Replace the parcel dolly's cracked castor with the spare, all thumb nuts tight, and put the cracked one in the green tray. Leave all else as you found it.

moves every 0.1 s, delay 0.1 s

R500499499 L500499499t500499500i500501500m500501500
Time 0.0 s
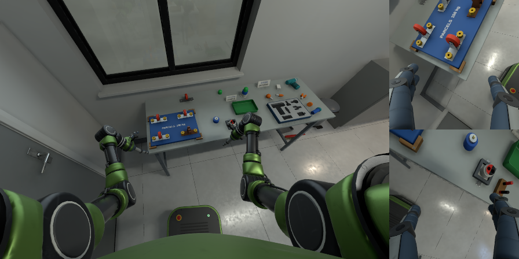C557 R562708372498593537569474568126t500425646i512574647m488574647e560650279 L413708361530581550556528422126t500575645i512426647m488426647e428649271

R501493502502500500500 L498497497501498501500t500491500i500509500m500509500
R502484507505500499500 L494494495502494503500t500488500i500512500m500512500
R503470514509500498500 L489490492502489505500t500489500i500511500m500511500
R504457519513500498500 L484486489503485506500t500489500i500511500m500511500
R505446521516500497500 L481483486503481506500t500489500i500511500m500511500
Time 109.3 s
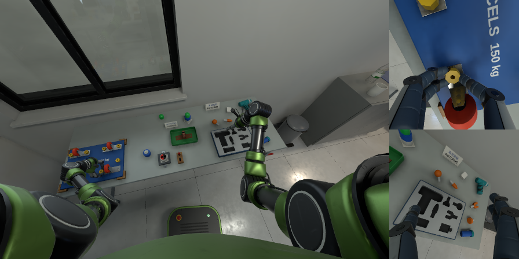C557 R565678385503578563567452557126t500425646i512574647m488574647e560650278 L348735324500600500516500599015t500516644i512481646m488486646e412647263

L498498499501504500500t500470483i500529486m500522490
hold
hold
hold
L500499499500500500500
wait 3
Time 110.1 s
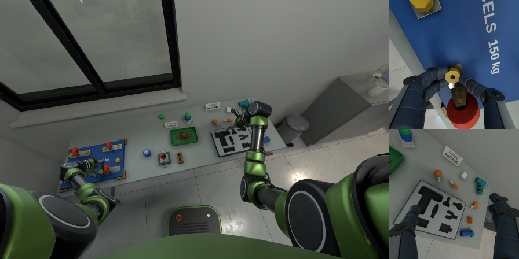C557 R565678385503578563567452557126t500425646i512574647m488574647e560650278 L348735324501600500520500598015t500516644i512481646m488486646e411647263

L500499499500500500500
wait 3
Lt500478490i500521491m500515494
L499498499t500493497i500507498m500505498
L498498499500502501500t500501500i500499500m500499500
Lt500502500i500498500m500498500
Lt500503500i500497500m500497500
Lt500503500i500496500m500495500
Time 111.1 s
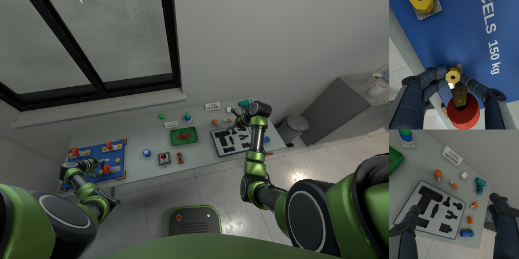C557 R565678385503578563567452557126t500425646i512574647m488574647e560650278 L347735324500600500521500598021t500519644i512479646m488483646e411647263

Lt500507500i500496500m500491500
Lt500506501m500490500
Lt500505501i500498500m500494500
Lm500498500
Lm500501500
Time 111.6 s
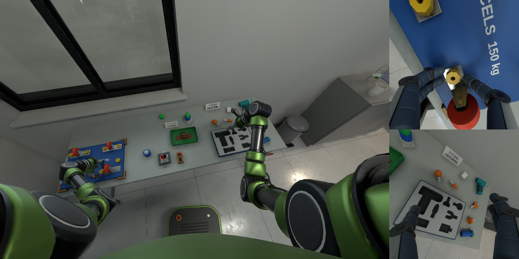C557 R565678385503578563567452557126t500425646i512574647m488574647e560650278 L347735324500600500521500598036t500526645i512474646m488473646e411646263

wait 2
L501499499501497500500
L501499499501493500500
L500499499500487500500
L500499499500483500500
L501499499500480500500
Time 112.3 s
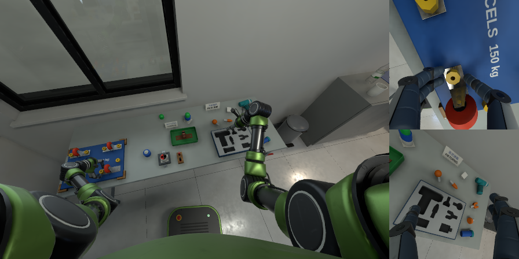C557 R565678385503578563567452557126t500425646i512574647m488574647e560650278 L347735324500600500512500599036t500527645i512474646m488474646e412647263

L501499499500479500500
L501499499500479500500
L500499499500479500500
L500499499501479501500
L500499499501480501500
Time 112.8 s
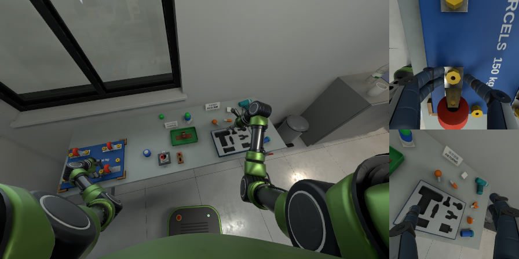C557 R565678385503578563567452557126t500425646i512574647m488574647e560650278 L347734324500600500482500598036t500527645i512474646m488474646e417649261

L501499499500484500500
L500499500500488500500
hold
hold
hold
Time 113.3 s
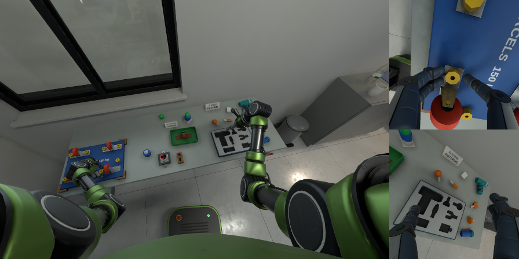C557 R565678385503578563567452557126t500425646i512574647m488574647e560650278 L347735324500600500464500593036t500527645i512474646m488474646e419650260

hold
Lt500496500i500505500m500504500
hold
Lt500496500i500505500m500504500
Lt500496500i500505500m500504500
Lt500496500i500505500m500504500
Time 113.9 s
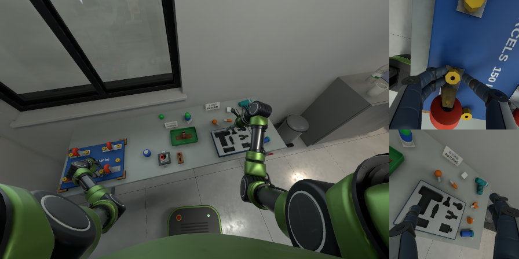C557 R565678385503578563567452557126t500425646i512574647m488574647e560650278 L347735324500600500464500593027t500522645i512479646m488478646e420650260

Lt500496500i500505500m500504500
Lt500496500i500501500m500499500
Lt500499500i500501500m500501500
Lt500485494i500513495m500512496
Lt500472485i500524489m500524490
L501499499500501500500t500465478i500530485m500530486
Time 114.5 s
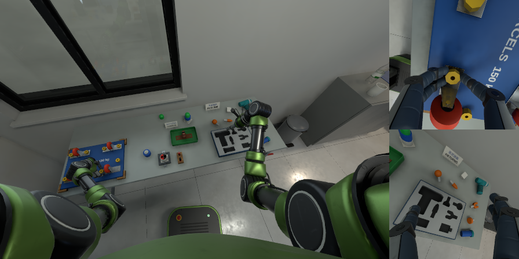C557 R565678385503578563567452557126t500425646i512574647m488574647e560650278 L347735324500600500464500593019t500518645i512482647m488481646e420650260

L501498499500507500500t500467479
L501498498500513501500i500530485
L501498498500518501500t500467480
L501498499500519500500
L501498499501516500500
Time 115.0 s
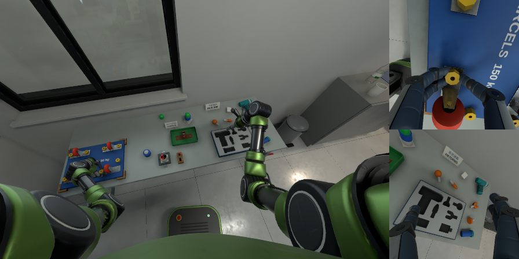C557 R565678385503578563567452557126t500425646i512574647m488574647e560650278 L347735324500600500474500596016t500516644i512484646m488482646e419650260

L501498499501513500500
L502498499501510500500
L502498499500509500500
L503498499500509500500
L503498499500509500500i500525488m500529486
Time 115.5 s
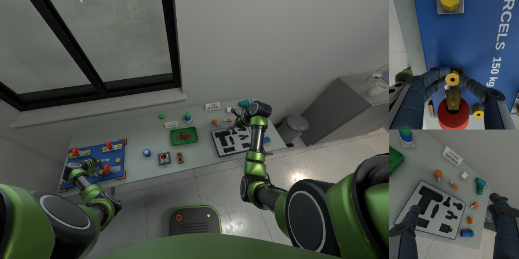C557 R565678385503578563567452557126t500425646i512574647m488574647e560650278 L347735324500600500490500600015t500516644i512486645m488482646e416649261

L504498499500508500500
L504498498500508500500
L504498498500508500500
L504498498500508500500
L504498498501508500500
